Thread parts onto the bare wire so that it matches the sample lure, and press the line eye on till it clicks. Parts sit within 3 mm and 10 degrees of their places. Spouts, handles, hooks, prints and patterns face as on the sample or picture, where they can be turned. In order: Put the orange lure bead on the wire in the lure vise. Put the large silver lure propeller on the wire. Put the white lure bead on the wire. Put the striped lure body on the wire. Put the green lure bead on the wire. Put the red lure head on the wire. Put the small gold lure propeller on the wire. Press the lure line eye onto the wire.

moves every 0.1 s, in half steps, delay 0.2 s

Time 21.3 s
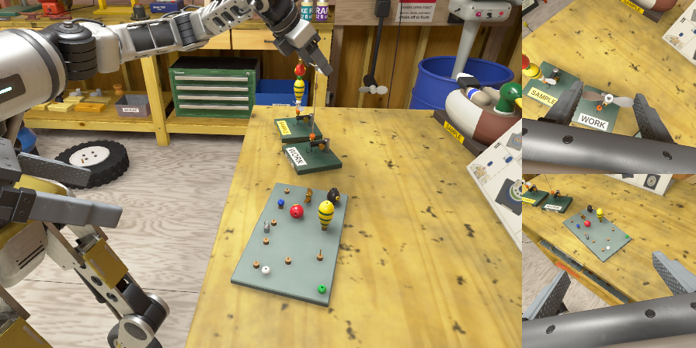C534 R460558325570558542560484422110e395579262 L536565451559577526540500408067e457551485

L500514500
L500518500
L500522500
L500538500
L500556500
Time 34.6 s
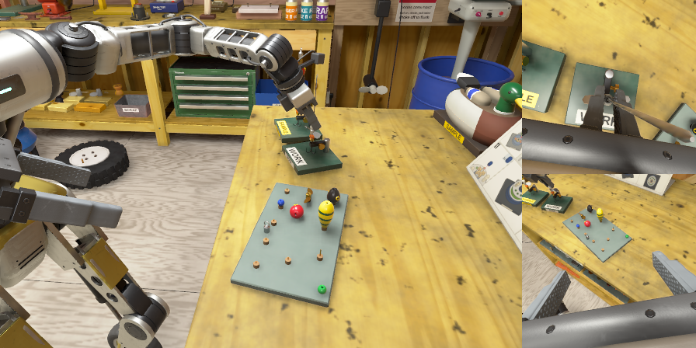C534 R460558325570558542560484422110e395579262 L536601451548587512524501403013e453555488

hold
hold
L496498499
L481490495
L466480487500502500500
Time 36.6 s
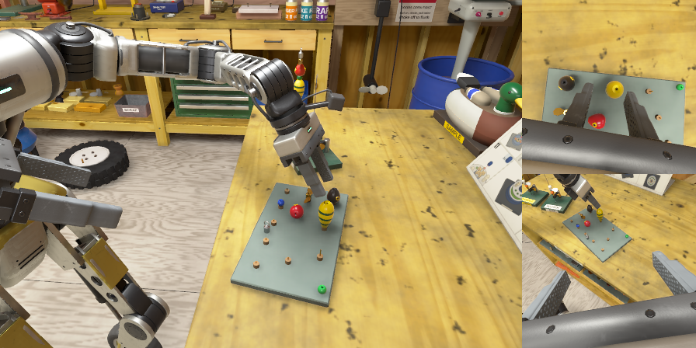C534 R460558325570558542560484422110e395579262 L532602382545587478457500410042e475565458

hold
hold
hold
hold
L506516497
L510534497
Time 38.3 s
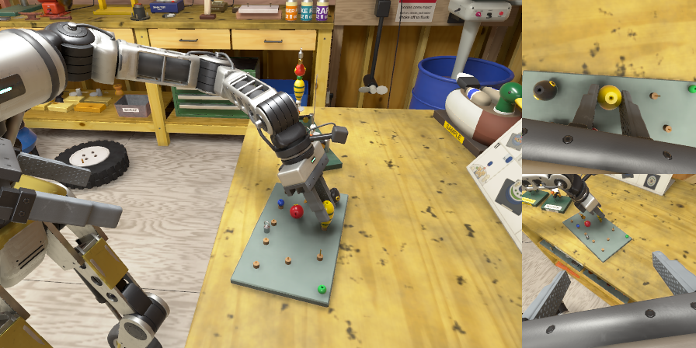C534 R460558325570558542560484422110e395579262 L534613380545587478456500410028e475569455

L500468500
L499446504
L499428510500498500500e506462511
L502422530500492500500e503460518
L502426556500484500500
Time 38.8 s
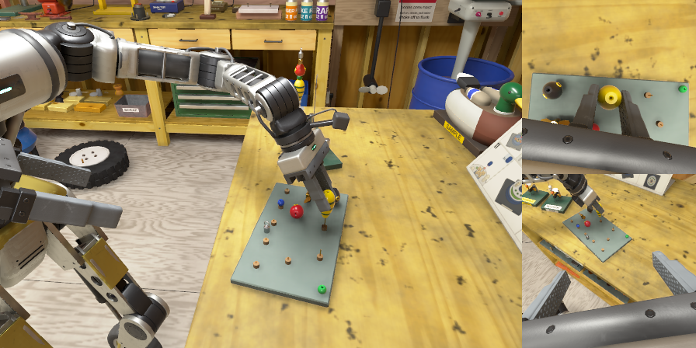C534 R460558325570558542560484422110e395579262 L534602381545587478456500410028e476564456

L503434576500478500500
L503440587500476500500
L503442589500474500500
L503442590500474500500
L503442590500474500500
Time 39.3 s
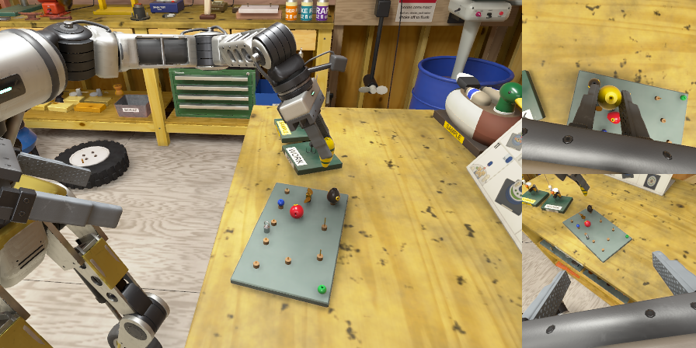C534 R460558325570558542560484422110e395579262 L535584401549586487475500403028e472557467

L501442589500474502500
L501444589500474502500
L503444590500474500500
L503442590502474500500
L503442589502476500500
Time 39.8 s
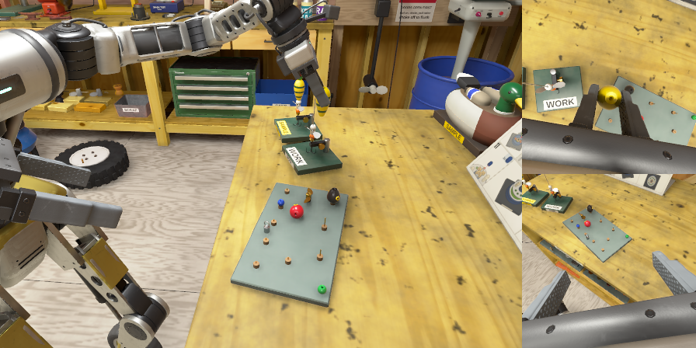C534 R460558325570558542560484422110e395579262 L535569426550587499499499400028e466551477

L501444589500476500500
L501448589500474500500
L500470571500480500500
L502502542502488500500
L501518520502494500500
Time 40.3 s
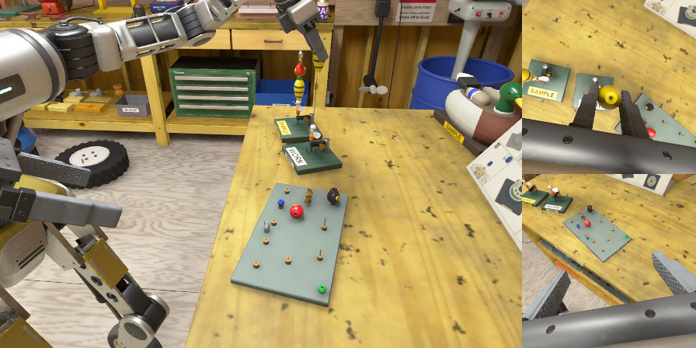C534 R460558325570558542560484422110e395579262 L535555448549587510521499402028e461546481

L501514506
hold
L500500498
hold
L500504500
L500512500
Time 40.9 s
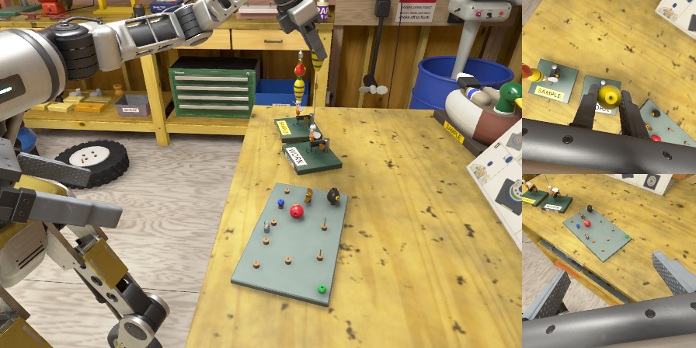C534 R460558325570558542560484422110e395579262 L536558451548587512523500403028e460547483

L500518498
L500520500
L500532500
L500554500
L500572500
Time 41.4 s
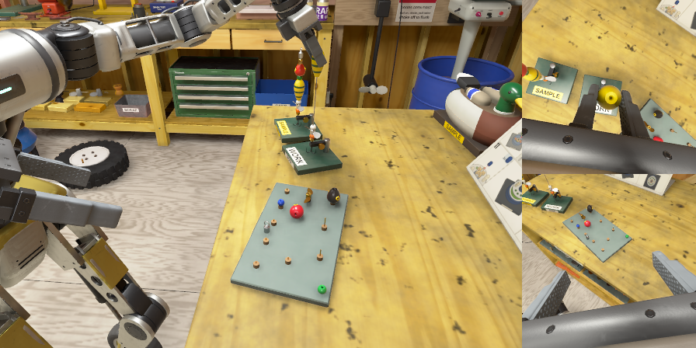C534 R460558325570558542560484422110e395579262 L536563451549587512523500403028e458548484

L500582500
L500586500
L500586500
L500570500
L498550500
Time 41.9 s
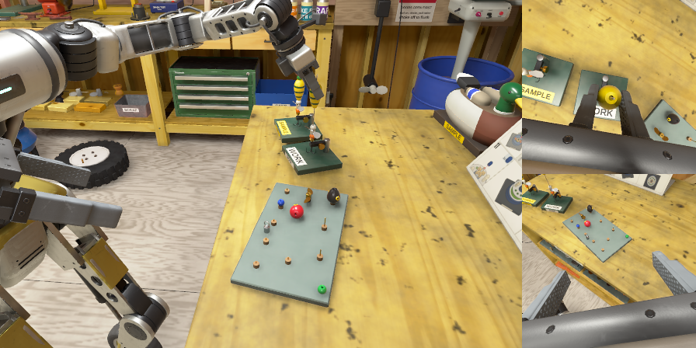C534 R460558325570558542560484422110e395579262 L536585451548587512523500403028e454552488

L500528500
L500510500
hold
hold
L500500500
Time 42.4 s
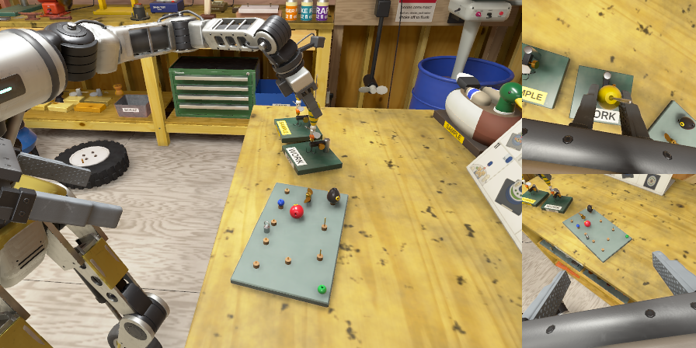C534 R460558325570558542560484422110e395579262 L535592451548587512523500403028e452553489

L500500500500500500513
hold
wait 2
L498498498
L481490495
L463480485
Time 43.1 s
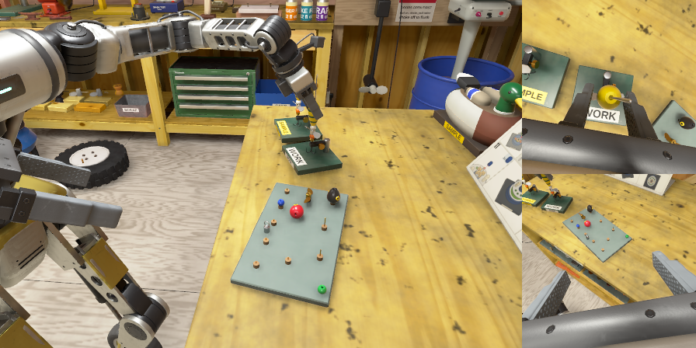C534 R460558325570558542560484422110e395579262 L535592451548587512523500403041e452553489

L453480458500506500500
L457488429500514500500
L476502405500522500500e531506477
L494516394500526500500e545514463
L502520389500526500500e554522452
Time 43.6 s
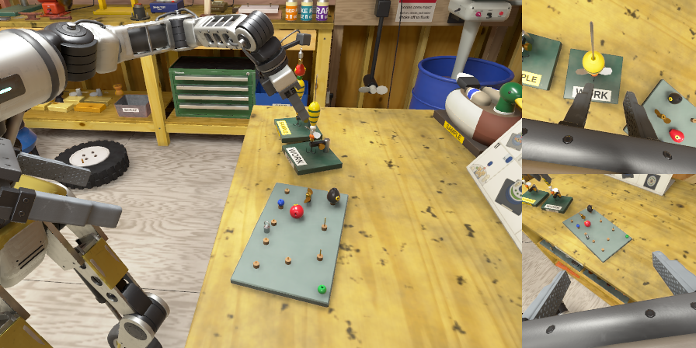C534 R460558325570558542560484422110e395579262 L526589437550587507514500401041e453553488

L501524387500526500500e553522448
L503522386500528500500
L502520389498528500500
L502520389498526500500
L502522389500526500500
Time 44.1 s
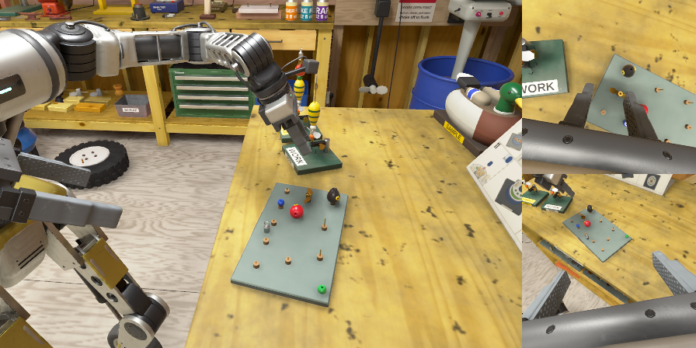C534 R460558325570558542560484422110e395579262 L526595406550587494489500401041e467559473

L502522389500526500500
L502520389500526500500
L502520389500528500500
L500520389500528498500
L500520389498526498500
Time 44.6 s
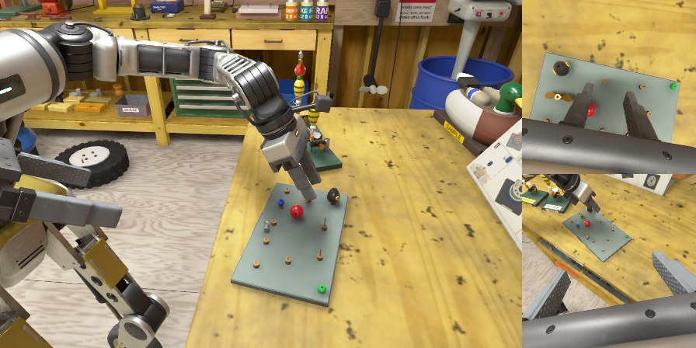C534 R460558325570558542560484422110e395579262 L527601376546587483464500407041e478564452

L500522389498526500500
L500526393500526500500
L500532405500524500500
L501538439500514500500
L500540472498506498500
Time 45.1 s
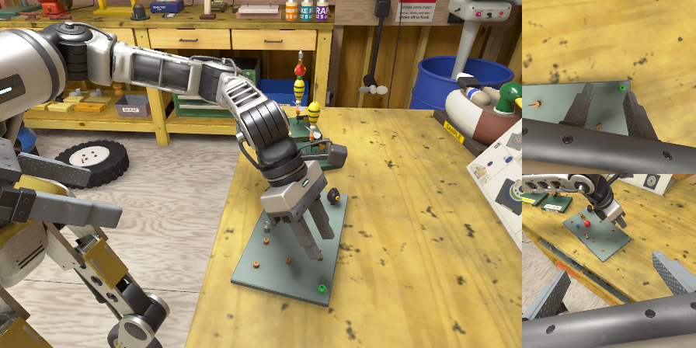C534 R460558325570558542560484422110e395579262 L527607347541587472443500418041e481567430

L501526494498502498500
L500510500
hold
hold
L506516499500500500486
L509532495
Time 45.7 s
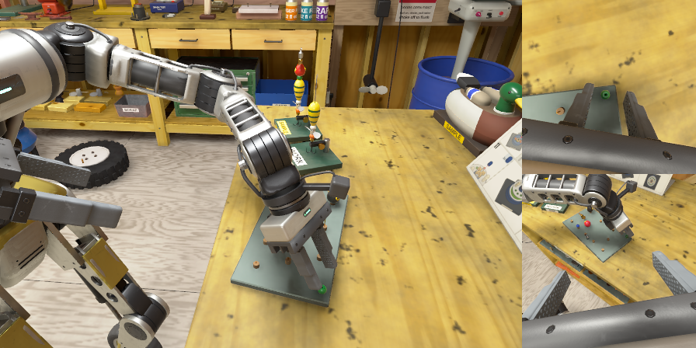C534 R460558325570558542560484422110e395579262 L527613343541586470441500419041e480570427

L507540495
L504532497
L500520502
hold
hold
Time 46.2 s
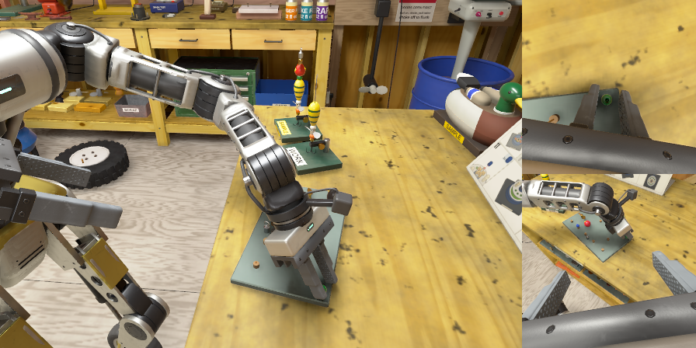C534 R460558325570558542560484422110e395579262 L528621342540586470441500419027e479573425

hold
L500498500500500500482
hold
hold
hold
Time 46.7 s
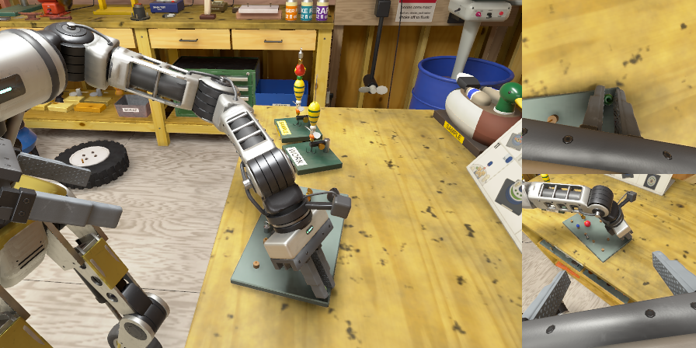C534 R460558325570558542560484422110e395579262 L528621342540586470441500419013e479573426

L500488500500500500495
L500466500
L502444512500496500500
L503430534500492502500e512462529
L505428560500486502500
L507440586500480500500
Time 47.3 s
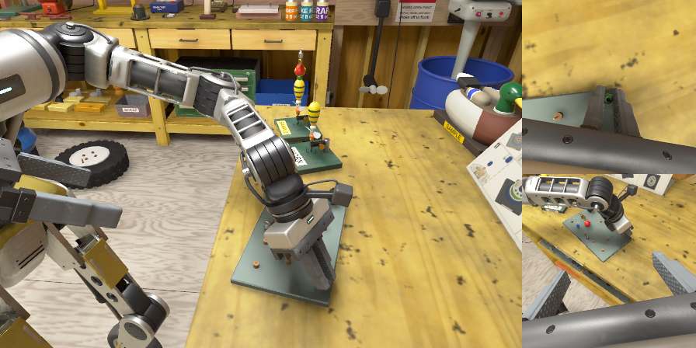C534 R460558325570558542560484422110e395579262 L528612344541586471442500418013e481568429

L509450600500478500500
L509454604500476500500
L509454602502476502500
L509452602502476502500
L509452602500476500500
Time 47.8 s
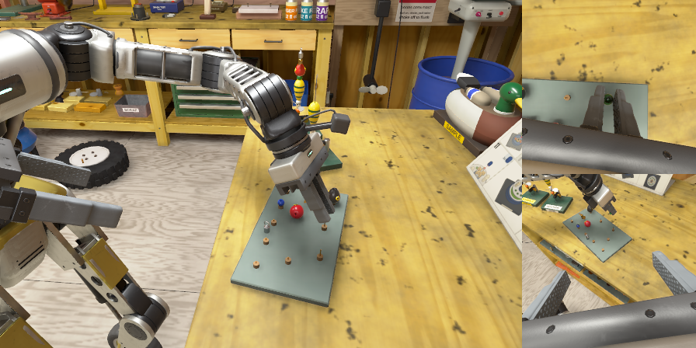C534 R460558325570558542560484422110e395579262 L530597368546586479459500409013e479561448

L509452604500476500500
L509454604500476500500
L509454602500476500500
L507452602500476500500
L507452604502478502500
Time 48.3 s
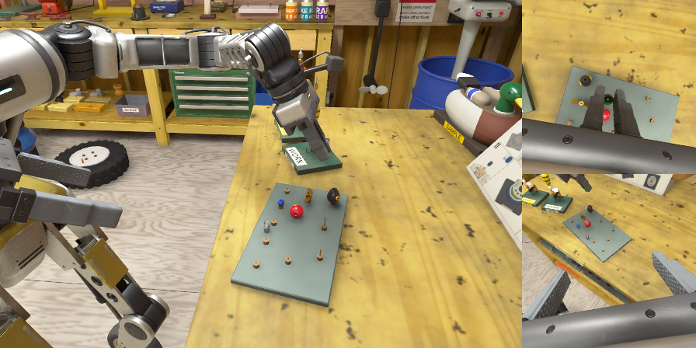C534 R460558325570558542560484422110e395579262 L533584396549586490481499402013e473556465

L507452604502476502500
L507452602500476500500
L507454602500476500500
L509452604500476500500
L509454602500476500500
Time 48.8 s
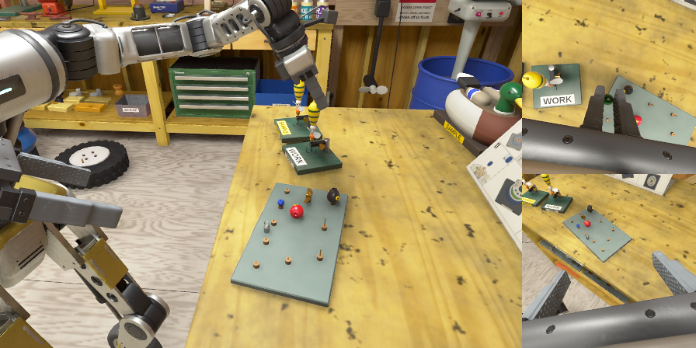C534 R460558325570558542560484422110e395579262 L534571425550587501502500400013e465550477

L507456600502476500500
L504478582502480500500
L503508550500488500500
L502522524
hold
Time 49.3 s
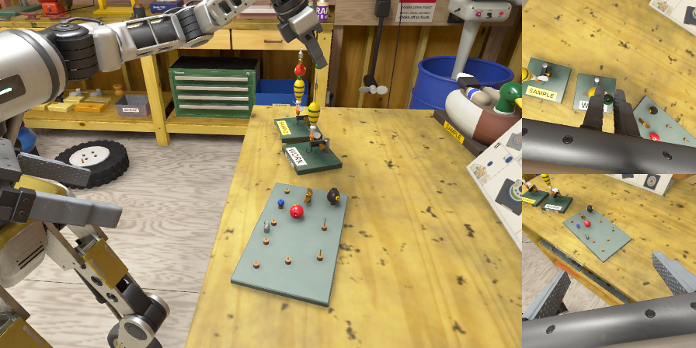C534 R460558325570558542560484422110e395579262 L536562449549587511523500403013e459548483

hold
hold
hold
L502508500
L502514500
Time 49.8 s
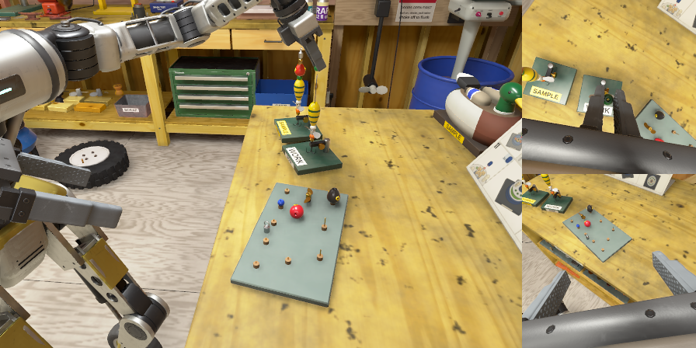C534 R460558325570558542560484422110e395579262 L536564451548587511523500403013e458548484

L500516500
L500518500
L500530500
L500546500
L500558500
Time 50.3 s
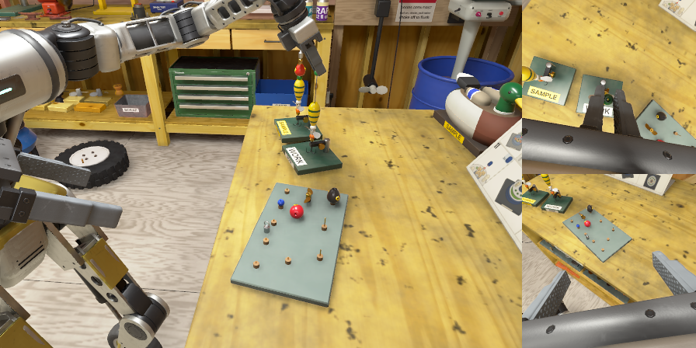C534 R460558325570558542560484422110e395579262 L536568451549587511523500403013e457549485

L500562500e486504512
L500550500
L500532500
L500516500
hold
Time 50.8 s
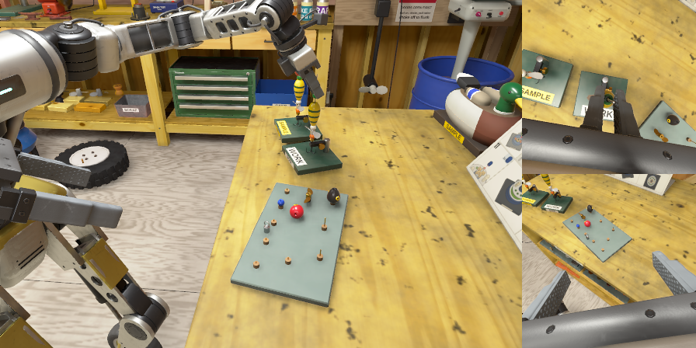C534 R460558325570558542560484422110e395579262 L536582451549587511523500403013e454551488

hold
L500498500500498500528
hold
hold
L500500500
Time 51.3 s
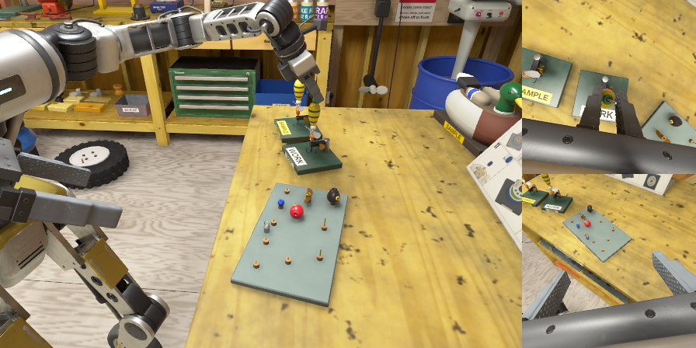C534 R460558325570558542560484422110e395579262 L536583451548587512524500403041e454551488

L496498499
L479490495
L462480487498500502500
L450480465490492512500
L449488441479480521500
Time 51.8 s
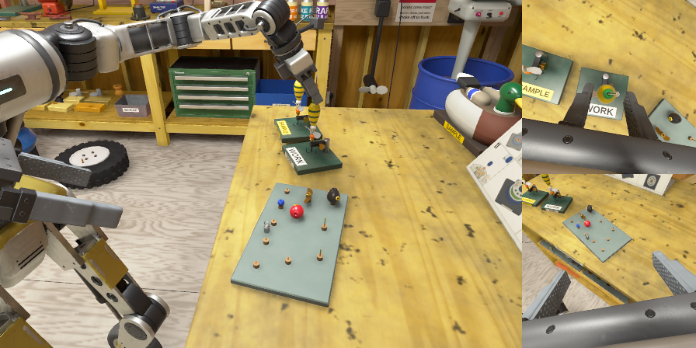C534 R460558325570558542560484422110e395579262 L532581450548587511524499403041e452550489

L465502426472472530500
L480512420467468537500
L487518415463466540500
L487522415463466540500
L487530415463468540500
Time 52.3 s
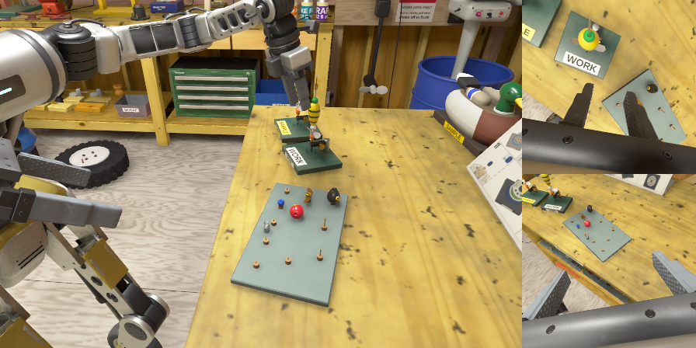C534 R460558325570558542560484422110e395579262 L524582430520598495550485415041e463552480

L489536415463468538500
L491544414465466538500
L491550414465466538500
L491556414463466538500
L494560416463466538500e505540477
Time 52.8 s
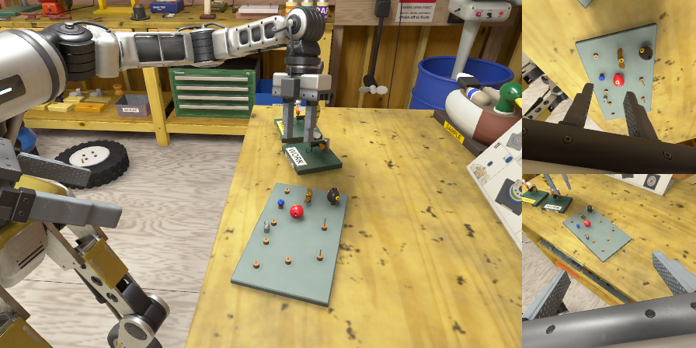C534 R460558325570558542560484422110e395579262 L521592407491593464579485441041e470560469

L494566420467468535500
L496568430470472531500
L497560454481482519500
L499546480491492507500
L499526494496498503500
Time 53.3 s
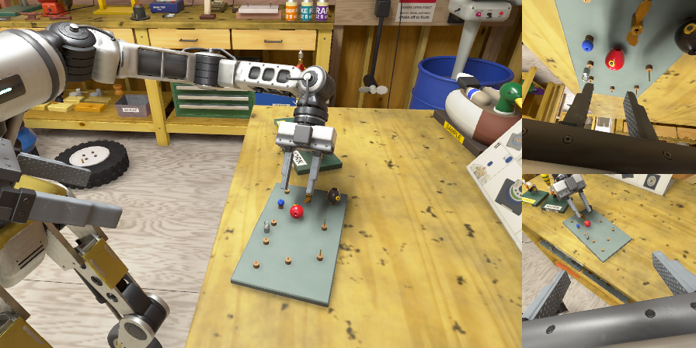C534 R460558325570558542560484422110e395579262 L519609388479574436594498467041e471571463

hold
hold
hold
hold
L503516506500498500500
L503532510
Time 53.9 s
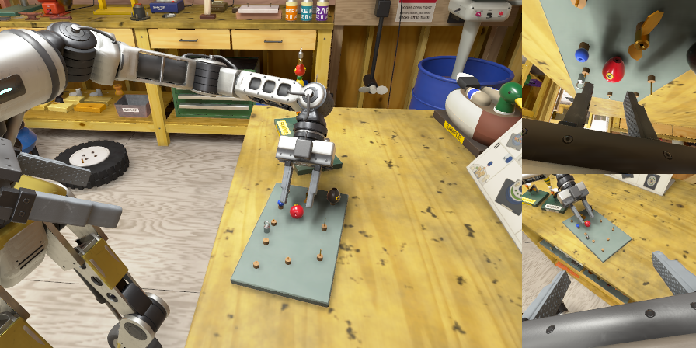C534 R460558325570558542560484422110e395579262 L519613387479573435595499468041e470573462

L503538508
L500532502
L498522502
L500508502
hold
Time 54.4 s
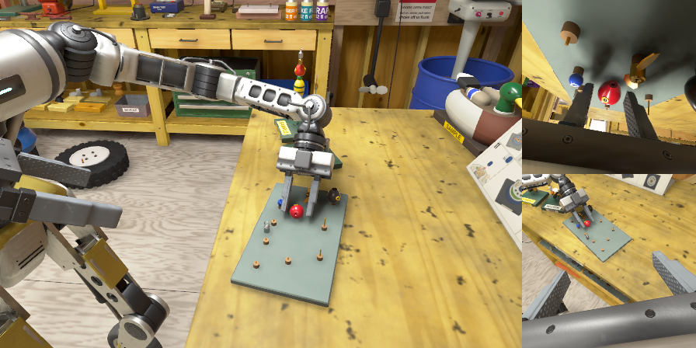C534 R460558325570558542560484422110e395579262 L519621388479573435595499468041e469576462

hold
L500500500500500500480
hold
hold
hold
L500496500
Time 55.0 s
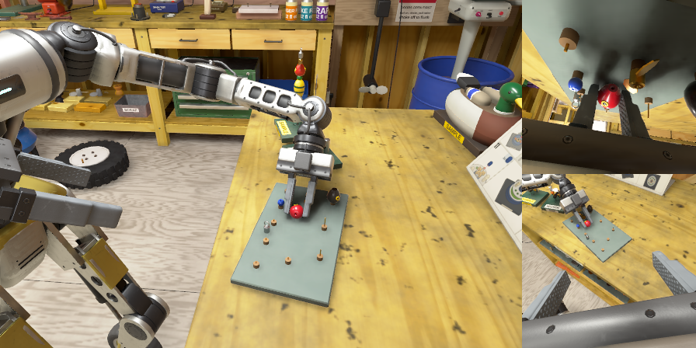C534 R460558325570558542560484422110e395579262 L520621389479573435595499468027e469576462

L500480500
L500458502502500498500
L502438514509502493500
L506428527518506487500
L511434545531510479500
L513446561540512472500
